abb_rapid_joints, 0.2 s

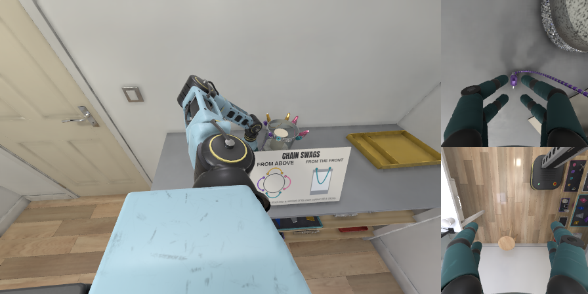R joints 17 135 -7 88 133 -103 -96, 328 -486 514, 0 0 -100, 0 100 0, 112, tips 19 -66 131, 19 66 131, -19 66 131, -19 -66 131. L joints 79 107 -118 93 -90 50 -50, 242 603 45, 2 3 -100, 81 -58 0, 19, tips 19 18 131, 19 -17 131, -19 -18 131, -19 18 131. Torso joints 828. Base. Head 86 46. Camera 56 80 669, 5 69 -72, 100 -7 0
T_ROB_R: MoveAbsJ [17.3,134.5,-7.2,88.3,133.0,-103.3,-96.4], vmax, fine, tool0;
T_ROB_R: g_MoveTo 111.7;
T_ROB_R: Set_thumb [18.6,-65.8,131.2];
T_ROB_R: Set_index [18.6,65.7,131.2];
T_ROB_R: Set_middle [-18.6,65.7,131.2];
T_ROB_R: Set_ring [-18.6,-65.7,131.2];
T_ROB_L: MoveAbsJ [79.3,106.9,-118.0,92.8,-89.8,49.9,-50.3], vmax, fine, tool0;
T_ROB_L: g_MoveTo 19.2;
T_ROB_L: Set_thumb [18.6,18.0,130.8];
T_ROB_L: Set_index [18.6,-17.4,131.1];
T_ROB_L: Set_middle [-18.6,-17.8,131.1];
T_ROB_L: Set_ring [-18.6,18.0,131.0];
Set_torso [828.0];
Set_base [0.0,0.0,0.0];
Set_head [85.9,46.2];

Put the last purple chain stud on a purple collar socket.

T_ROB_R: MoveAbsJ [17.3,134.6,-7.2,88.3,133.0,-103.3,-96.4], vmax, fine, tool0;
T_ROB_L: MoveAbsJ [79.2,100.5,-122.4,84.7,-84.7,45.4,-53.5], vmax, fine, tool0;
T_ROB_L: g_MoveTo 19.1;
T_ROB_L: Set_thumb [18.6,18.4,130.9];
T_ROB_L: Set_middle [-18.6,-17.4,130.6];
T_ROB_L: Set_ring [-18.6,17.7,130.9];
Set_base [0.1,0.0,0.0];
Set_head [85.8,46.2];
